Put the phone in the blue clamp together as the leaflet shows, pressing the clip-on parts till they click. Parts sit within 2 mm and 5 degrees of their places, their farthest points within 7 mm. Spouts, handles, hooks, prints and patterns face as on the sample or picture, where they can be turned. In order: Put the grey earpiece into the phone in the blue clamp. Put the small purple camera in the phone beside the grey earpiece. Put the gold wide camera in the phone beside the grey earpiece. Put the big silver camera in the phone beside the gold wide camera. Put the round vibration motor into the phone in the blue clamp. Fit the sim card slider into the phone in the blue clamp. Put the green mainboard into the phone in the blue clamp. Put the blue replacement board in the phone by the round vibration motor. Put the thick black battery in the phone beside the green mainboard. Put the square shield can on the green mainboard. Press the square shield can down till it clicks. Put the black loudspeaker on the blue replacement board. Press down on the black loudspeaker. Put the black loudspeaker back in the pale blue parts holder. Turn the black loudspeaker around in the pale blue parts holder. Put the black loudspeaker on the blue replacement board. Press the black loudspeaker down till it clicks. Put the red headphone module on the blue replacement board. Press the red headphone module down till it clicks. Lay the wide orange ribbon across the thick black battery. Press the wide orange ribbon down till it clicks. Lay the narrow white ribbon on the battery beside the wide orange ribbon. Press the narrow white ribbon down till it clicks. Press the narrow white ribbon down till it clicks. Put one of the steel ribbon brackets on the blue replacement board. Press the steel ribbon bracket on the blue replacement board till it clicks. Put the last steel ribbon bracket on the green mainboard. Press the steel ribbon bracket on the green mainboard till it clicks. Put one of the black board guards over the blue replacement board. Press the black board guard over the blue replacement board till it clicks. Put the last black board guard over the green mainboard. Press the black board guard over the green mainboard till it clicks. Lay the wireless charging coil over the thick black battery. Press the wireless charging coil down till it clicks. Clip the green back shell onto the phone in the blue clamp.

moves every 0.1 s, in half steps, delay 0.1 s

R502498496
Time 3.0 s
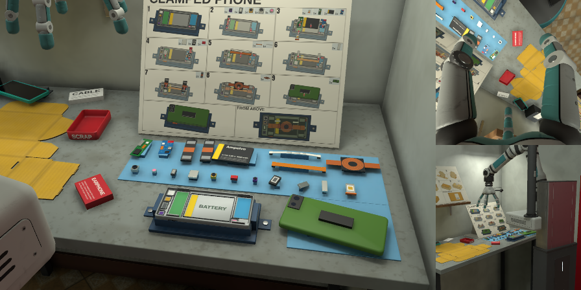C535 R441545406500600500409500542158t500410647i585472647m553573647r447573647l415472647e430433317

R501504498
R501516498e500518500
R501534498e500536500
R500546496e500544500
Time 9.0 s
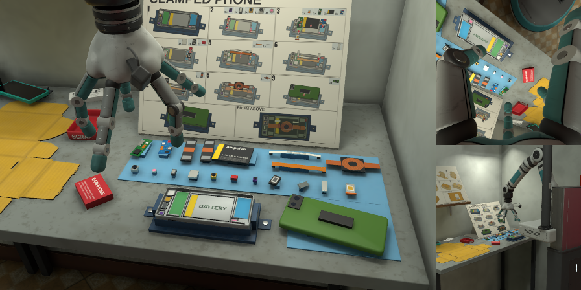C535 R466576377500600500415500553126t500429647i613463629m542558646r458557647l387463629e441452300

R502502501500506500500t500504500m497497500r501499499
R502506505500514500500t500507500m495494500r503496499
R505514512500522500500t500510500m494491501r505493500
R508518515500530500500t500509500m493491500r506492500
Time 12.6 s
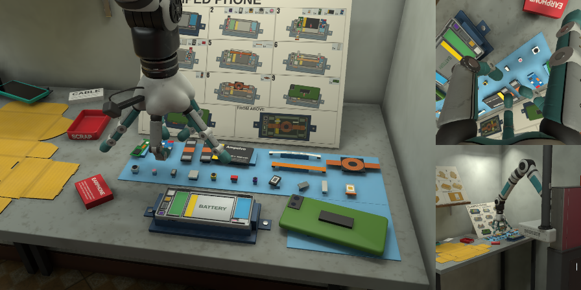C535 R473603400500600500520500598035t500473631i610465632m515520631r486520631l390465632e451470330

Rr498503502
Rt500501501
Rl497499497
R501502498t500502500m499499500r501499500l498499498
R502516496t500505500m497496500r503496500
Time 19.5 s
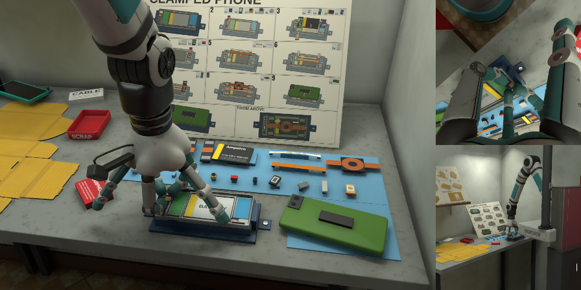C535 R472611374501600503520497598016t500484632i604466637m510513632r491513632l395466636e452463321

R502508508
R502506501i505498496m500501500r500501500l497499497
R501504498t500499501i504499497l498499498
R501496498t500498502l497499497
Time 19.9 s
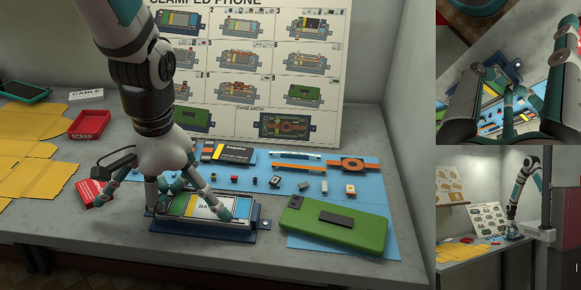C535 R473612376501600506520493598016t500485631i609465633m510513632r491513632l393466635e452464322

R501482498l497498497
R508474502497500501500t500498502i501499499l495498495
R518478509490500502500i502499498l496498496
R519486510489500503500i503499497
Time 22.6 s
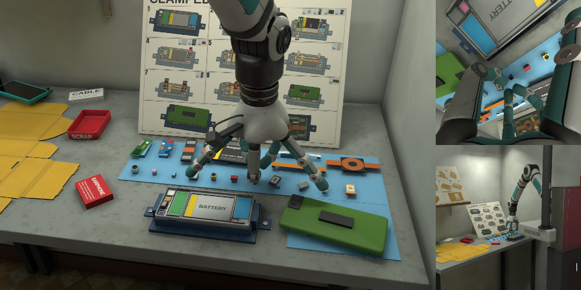C535 R512611391500600501520499598015t500485633i613463629m509513633r491513632l388463629e471478329

hold
R498510504498506495500
R495524509498510492500
R495528509498508492500
R498522504
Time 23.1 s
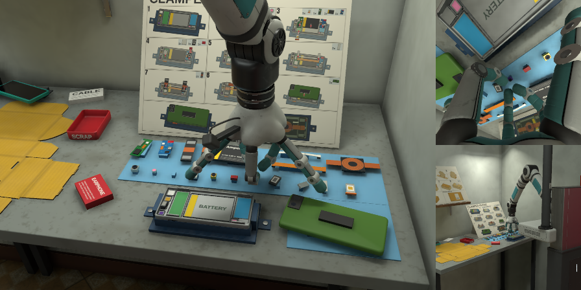C535 R512614392503600500523500597015t500485633i613463629m509513633r491513632l388463629e470480331

R498512499501502498500
hold
hold
R501498498
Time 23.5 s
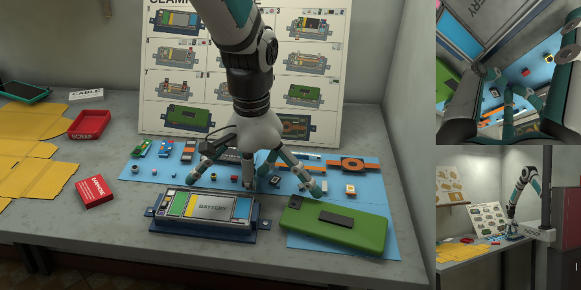C535 R511617392505600499525500597015t500485633i613463629m509513633r491513632l388463629e470481333

Rt500502500m499499500r501499500
Rt500505500m497496500r503496500
Rt500505500
Rt500505500m497496500r503496500
Rt500505500m497496500r503496500
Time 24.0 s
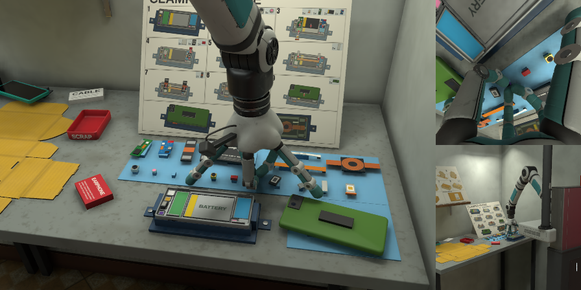C535 R511617392505600499525500597008t500489633i613463629m507510633r493510633l388463629e470481333

Rt500505500m496496500r503496500
Rt500502498i499500501m498498498r501499498l501500501
Ri496501504l504501503
Ri495502504m498498496l506502505
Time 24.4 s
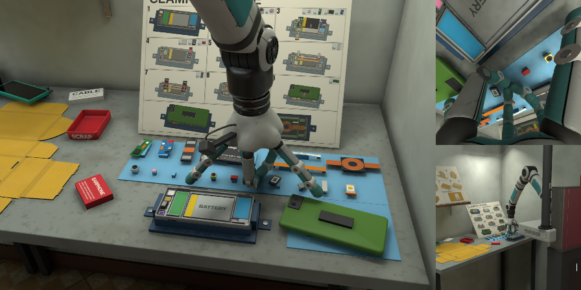C535 R511617392505600499525499597005t500491634i612463629m507508634r493509634l388463630e470481333

Ri497501503l506502505
Ri498501502m498499498r502499499
Ri496501503l504501503
Ri499501501
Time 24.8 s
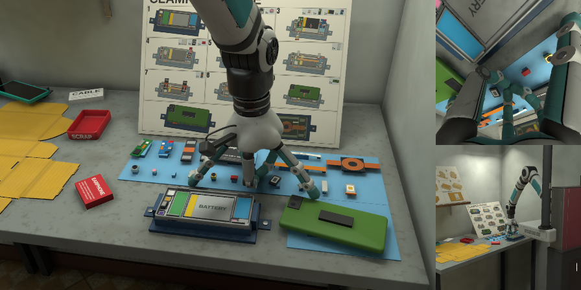C535 R511617392505600499525500597005t500491633i609464633m507508633r492509633l393465634e470481333

hold
R499496497i499500501l502501502
R499492497
R501480498i499500500
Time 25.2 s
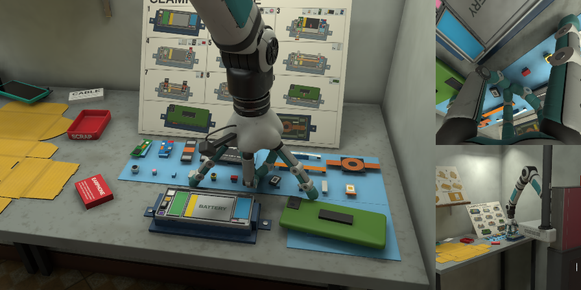C535 R511617392505600499525500597005t500491633i607465635m507508633r492509633l395466636e470481332

R499462497
R490454493
R475462482
R454478471499498502500
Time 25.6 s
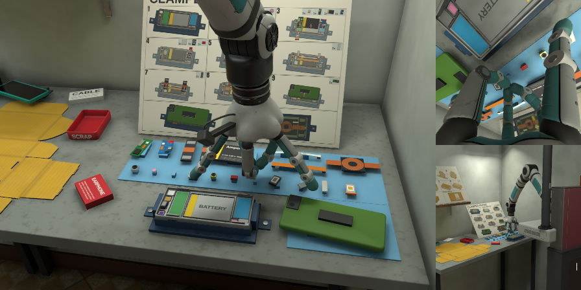C535 R511610392505600499525499597005t500491633i603466638m507508633r492509633l396466637e468477330

R432490457500496500500
R415496446500496500500
R408498442500496500500
R408498442500496500500
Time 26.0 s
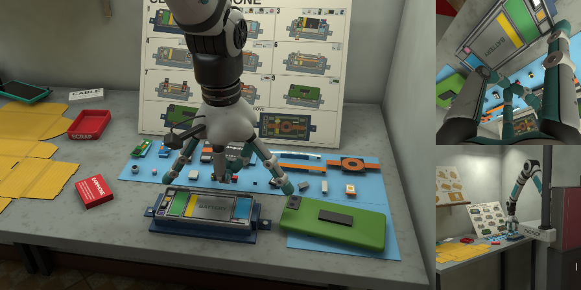C535 R497608384505600499523499597005t500491633i602467638m507508633r492509633l397466637e461469324

R410498443499496502500
R420498451499496502500
R436500459
R454506471499498502500
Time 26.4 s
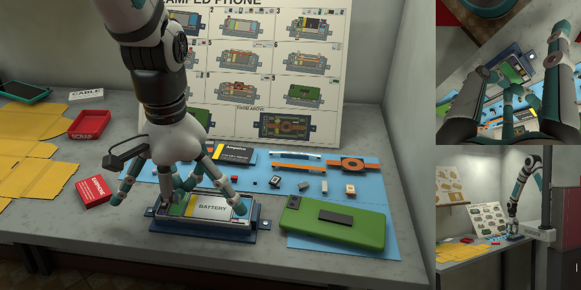C535 R476608371506600500520499598005t500491633i602467638m507508633r492509633l397466637e450461317

R475516482
R491520491
R500516496500500500500
R501510498
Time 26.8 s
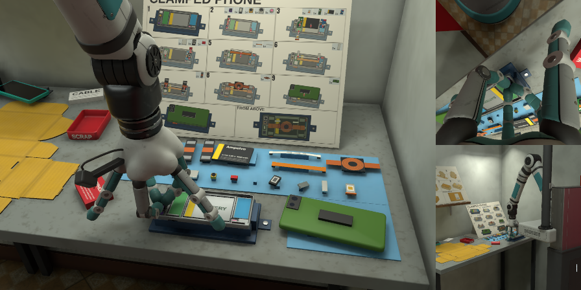C535 R471611368505600499519500598005t500491633i602467638m507508633r492509633l397466637e450461318

R501504498
hold
hold
hold
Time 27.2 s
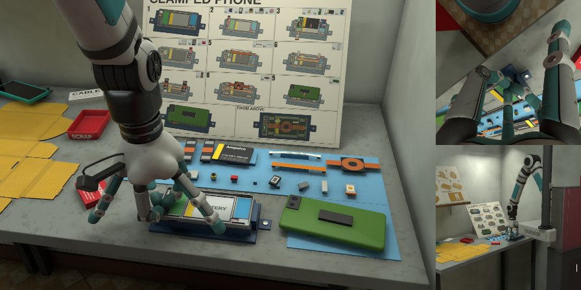C535 R471612368505600499519500598005t500491633i602467638m506508633r492509633l397466637e450462319

hold
Ri503499498m499499499r501500500
Rt500501500i501500500m499500500r501500500
Rt500499500m500501500r500501500
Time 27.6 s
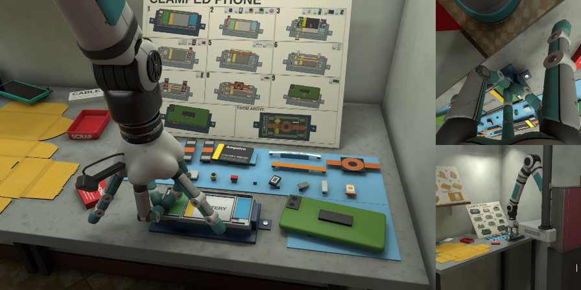C535 R471612368505600499519500598005t500491633i603466638m506508633r492509633l397466637e450462319

Rm501501500r499501500
Rt500498500i499500501m501502500
Rt500498500i500500501r499502501
Rt500496500i503499498m502503500r498503500l497499498
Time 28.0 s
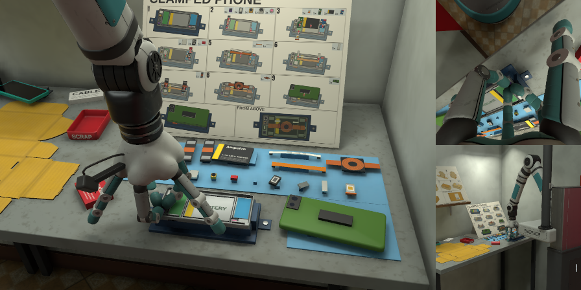C535 R471612368505600499519500598008t500489633i602467638m507510632r492510633l397466637e450462320

Ri506498495r500502500l494498495
Ri508497493l493498494
Ri507498493
R501496498i507498494l496499496
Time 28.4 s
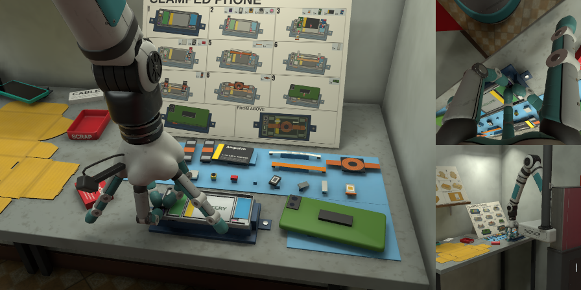C535 R471612368505600499519500598013t500486633i607465634m509512632r491512633l390464632e450462319

R502492501502500501500i504499497
R502490505507500504500i504499496
R504494514512500507500l499499499
R506502514512500507500i502499498
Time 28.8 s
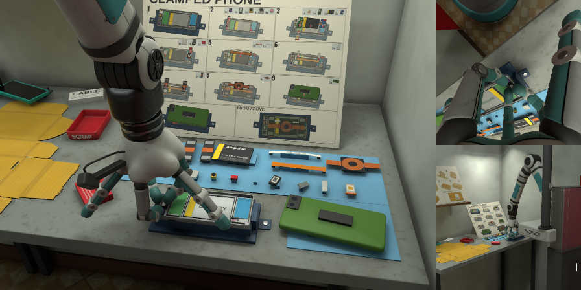C535 R471611370503600502519497598013t500486633i611464631m509512632r491512633l388464630e450462318

R505506507
R502506501
hold
R501496498
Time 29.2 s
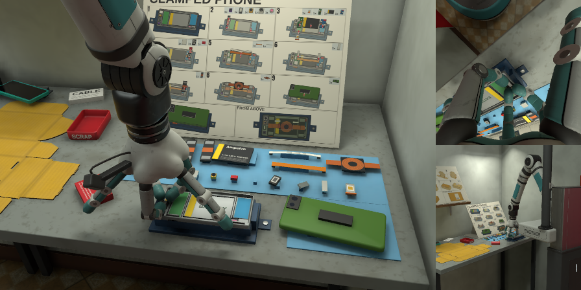C535 R472612372501600506520494598013t500487632i613463629m509512632r491512633l388463629e451462319

R503482499t500498501
R508474502497500501500
R516478508490500502500
R518486512487500502500
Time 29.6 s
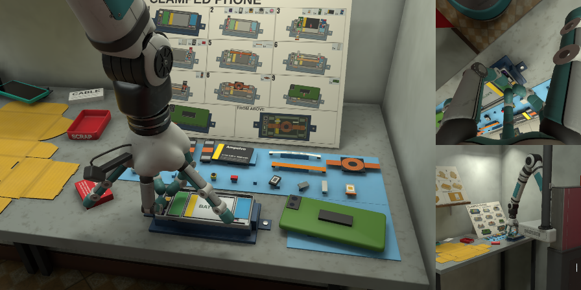C535 R473608372501600505520495598014t500485633i613463629m509512632r491512633l388463629e451461317

Rt500501500
hold
R500498496
hold
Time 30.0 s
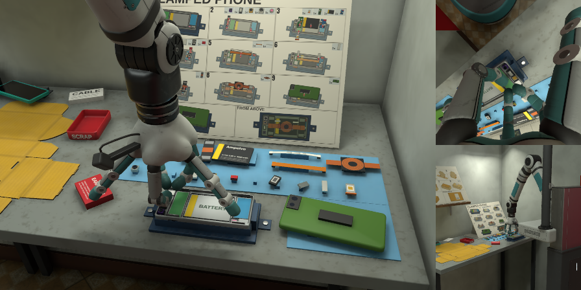C535 R475608373500600500520500598013t500486633i613463629m509512632r491512633l388463629e452462319

R501498498
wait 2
R509500509500498500500t500499500m500501500r499501500
R522500523
R537502540500496500500
